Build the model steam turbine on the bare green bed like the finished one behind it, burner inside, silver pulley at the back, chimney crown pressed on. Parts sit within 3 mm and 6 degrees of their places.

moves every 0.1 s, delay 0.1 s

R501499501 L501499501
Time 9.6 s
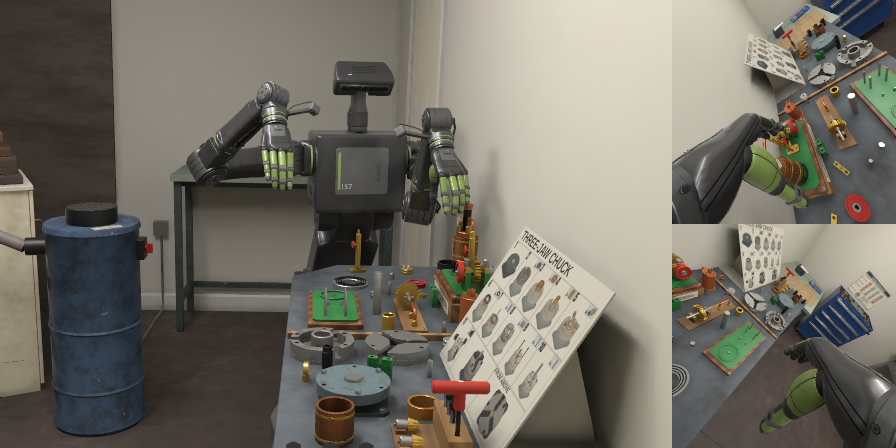C513 R471575682501600500518500402096t515488623i521606624m504606625r487607622l472604602e416574738 L566587680501600500481500598096t515512623i521394624m504394625r487393622l472396602e561601745

R501496501 L501496501
R501490502e500491500 L501490501e500491500
R501481502e500483500 L501481502e500482500
R501474501e501477500 L501474502e500476500
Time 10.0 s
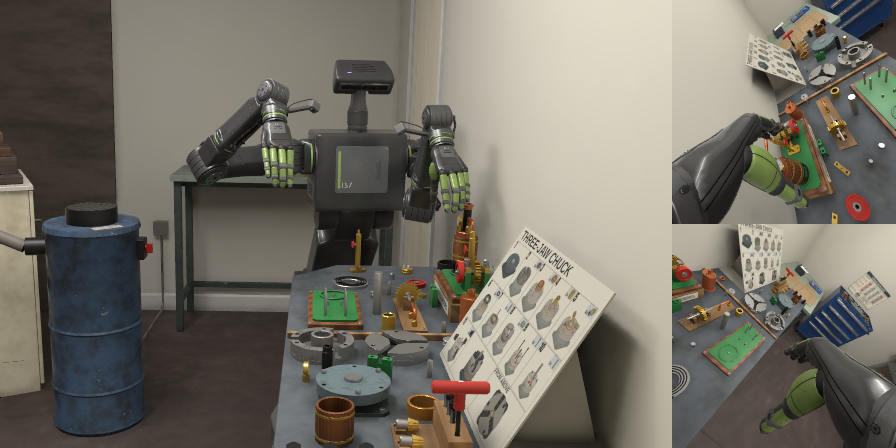C513 R471572682501600500518500402096t515488623i521606624m504606625r487607622l472604602e416573738 L566584680501600500481500598096t515512623i521394624m504394625r487393622l472396602e561599745

R501471501e502475499 L501472502e500473499
R501473501e501476499 L501474501e500475499
R501478502e500479500 L501478501e500479500
R501479502e500481500 L500479502e500480500
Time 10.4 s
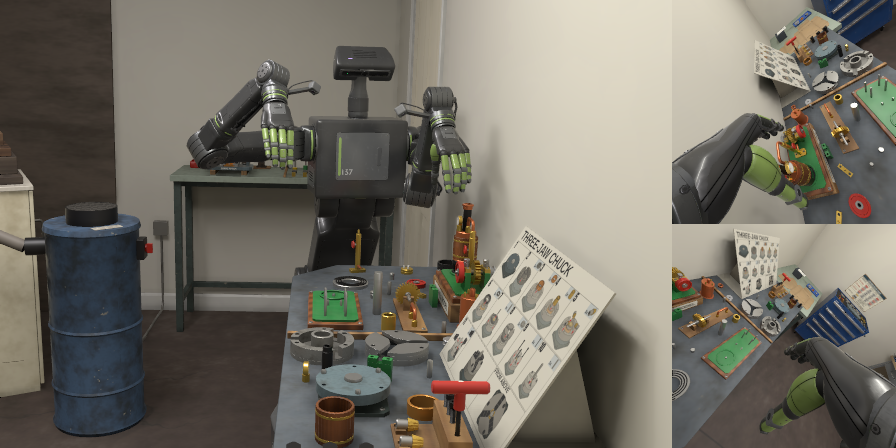C513 R471561682501600500518500402096t515488623i521606624m504606625r487607622l472604602e417562738 L566573680501600500481500598096t515512623i521394624m504394625r487393622l472396602e562588744

R501481502e499482501 L500482502e499483501
R501489501e498487502 L501489502e499489502
Re498496501
hold
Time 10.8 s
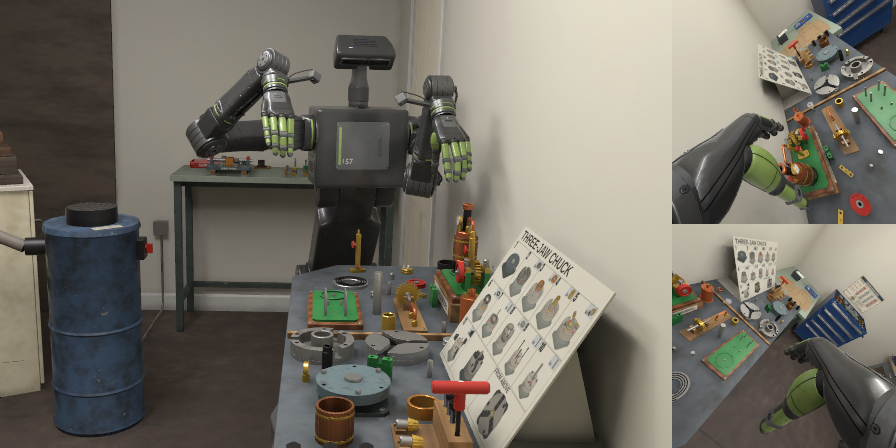C513 R471555682501600500518500402096t515488623i521606624m504606625r487607622l472604602e416555738 L566567680501600500481500598096t515512623i521394624m504394625r487393622l472396602e561581745

hold
hold
R501497502
B499498502
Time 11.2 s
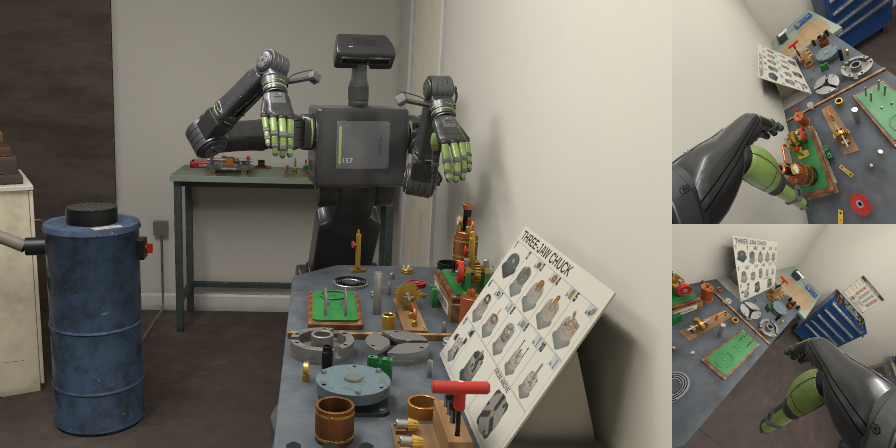C513 R471555682501600500518500402096t515488623i521606624m504606625r487607622l472604602e416555738 L566567680501600500481500598096t515512623i521394624m504394625r487393622l472396602e561581745

L501499501 B498492508
B496484517
B495476526
B493468534
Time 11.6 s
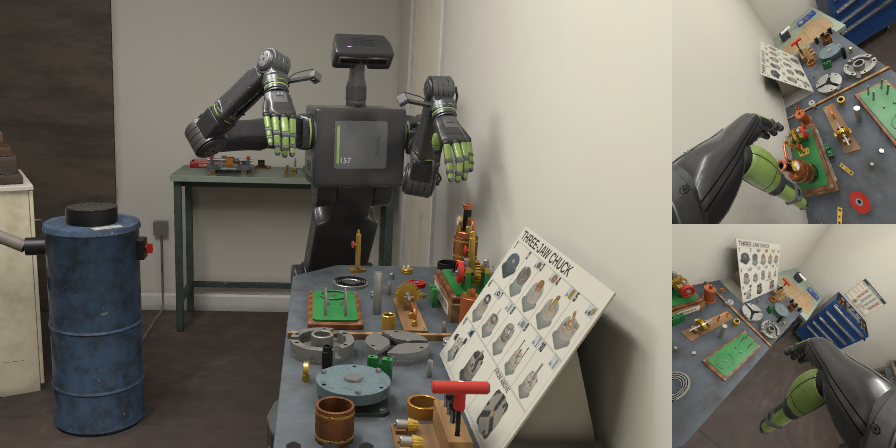C513 R472555681500600500521500402096t515488623i521606624m504606625r487607622l472604602e414555736 L567568682500600500478500597096t515512623i521394624m504394625r487393622l472396602e560581746

B492462540
B490456547
B490451552
B489446557
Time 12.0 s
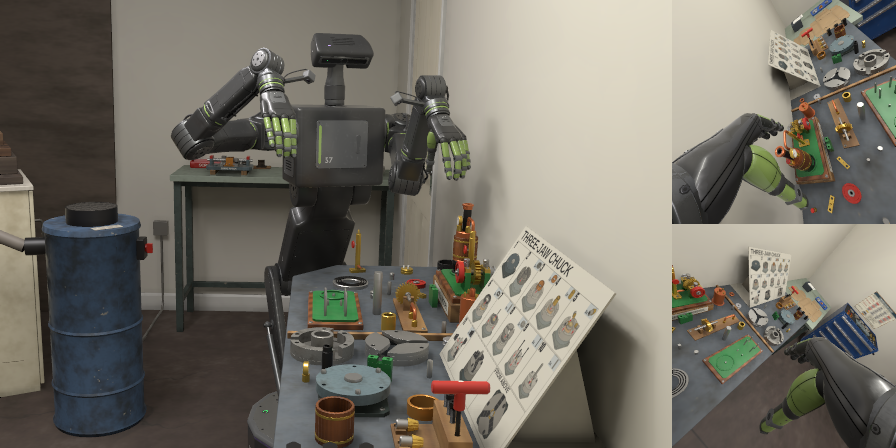C513 R471555676501600500534500406096t515488623i521606624m504606625r487607622l472604602e409555724 L566567689501600500465500594096t515512623i521394624m504394625r487393622l472396602e552581752

B489443561
B489441563
B489440563
B488440563
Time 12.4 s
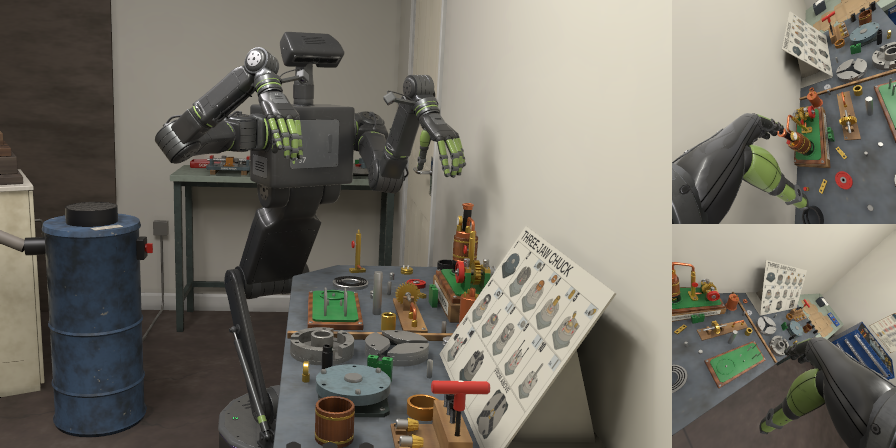C513 R473555669501600500550500414096t515488623i521606624m504606625r487607622l472604602e403555705 L563567699501600501449500586096t515512623i521394624m504394625r487393622l472396602e539581758

B488441563
B489444560
B490447556
B490451551
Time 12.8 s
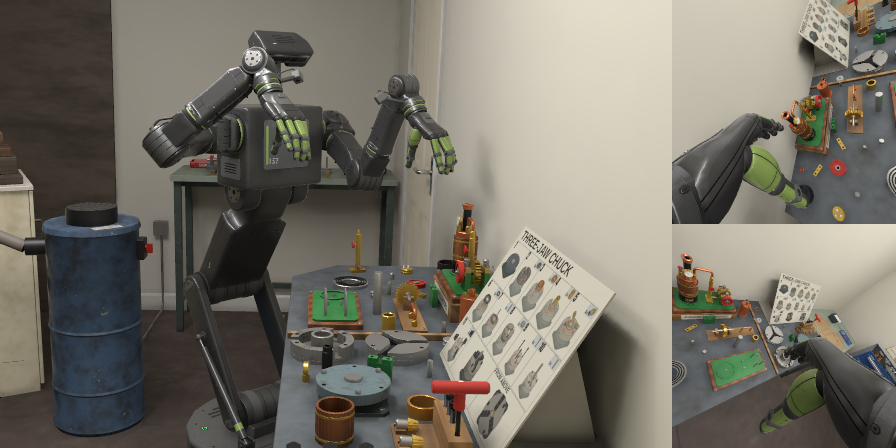C513 R475555662501600500565500424096t515488623i521606624m504606625r487607622l472604602e400555685 L559567709501600501434500575096t515512623i521394624m504394625r487393622l472396602e524581762

B491457546
B492463540
B493470532
B495477524
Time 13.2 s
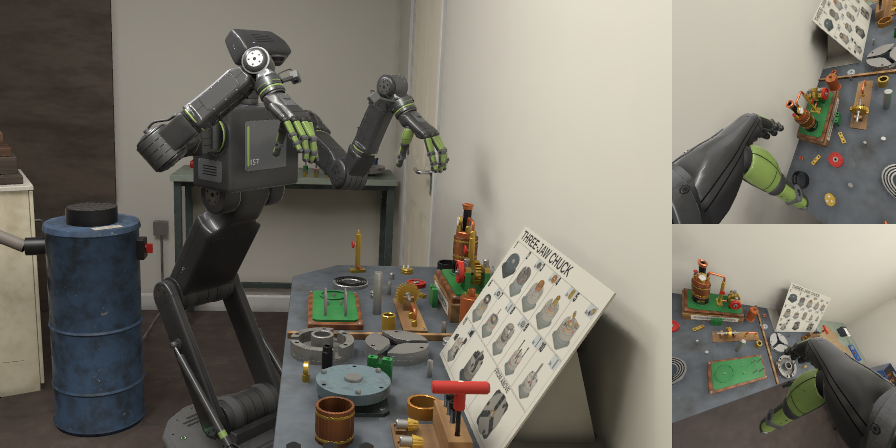C513 R478555657501600500575500433096t515488623i521606624m504606625r487607622l472604602e401555670 L555567715500600501425500566096t515512623i521394624m504394625r487393622l472396602e513581763

B497486516
B498493508
B499496503
B501493506
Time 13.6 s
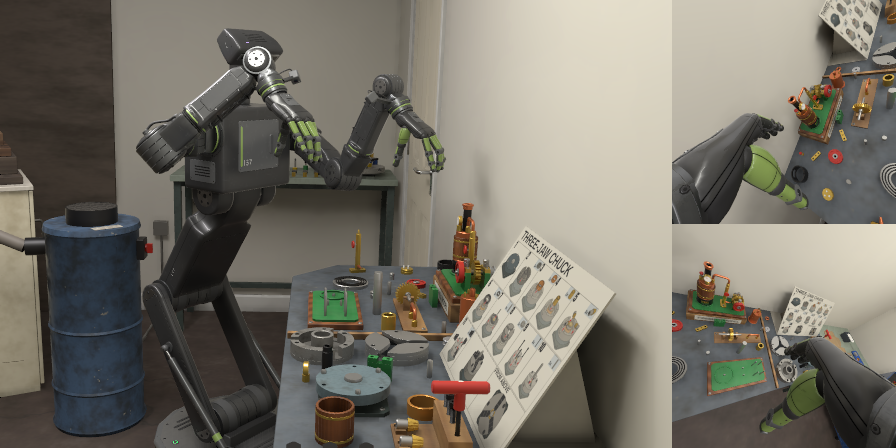C513 R480555656501600500577500437096t515488623i521606624m504606625r487607622l472604602e402555664 L554568716500600501422500563096t515512623i521394624m504394625r487393622l472396602e508581763

B502486512
B502479519
B503472524
B504466528
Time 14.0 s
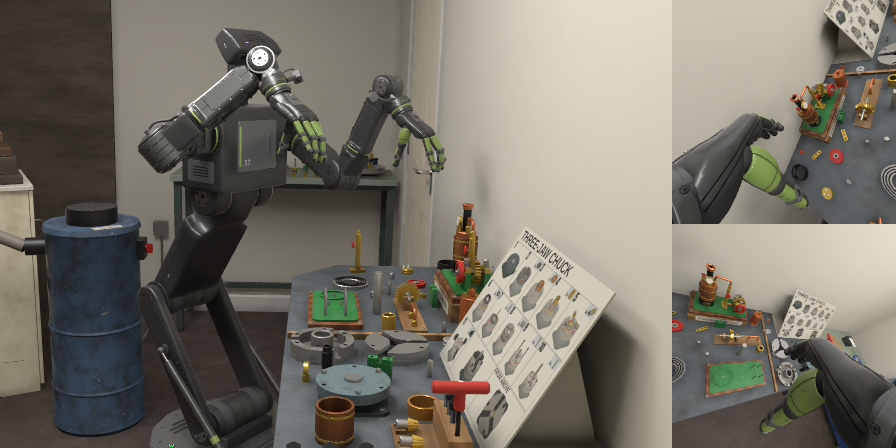C513 R482555653501600500580500440096t515488623i521606624m504606625r487607622l472604602e403555659 L554568717500600501419500559096t515512623i521394624m504394625r487393622l472396602e506581761

B504461533
B505456538
B506452542
B507448544
